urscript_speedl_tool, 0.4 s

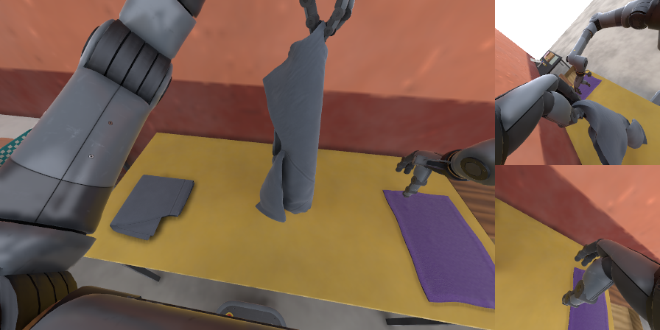R 453 422 313, 1 100 0, 40 0 92, 73, tips 17 2 124, 28 92 125, 6 92 125, -17 92 121. L 130 92 411, 0 100 1, -91 0 41, 0, tips 17 -43 121, 25 -59 126, 6 -56 124, -13 -51 121. Base. Head 9 49. Camera 962, 0 75 66, 100 0 0

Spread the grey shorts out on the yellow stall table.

speedl(in_tool([0.011, -0.003, 0.011, 0.01, 0.01, -0.03]), a=5) # right
rq_move(63) # right
set_thumb([0.000, 0.000, 0.000]) # right
set_index([0.000, 0.000, 0.000]) # right
set_middle([0.000, 0.000, 0.000]) # right
set_ring([0.000, 0.000, 0.000]) # right
speedl(in_tool([0.015, 0.031, 0.061, 0.00, 0.01, -0.04]), a=5) # left
rq_move(255) # left
set_thumb([0.000, 0.000, 0.000]) # left
set_index([0.000, 0.000, 0.000]) # left
set_middle([0.000, 0.000, 0.000]) # left
set_ring([0.000, 0.000, 0.000]) # left
set_base([0.000, 0.000, 0.000])
set_head([0.00, 0.00])
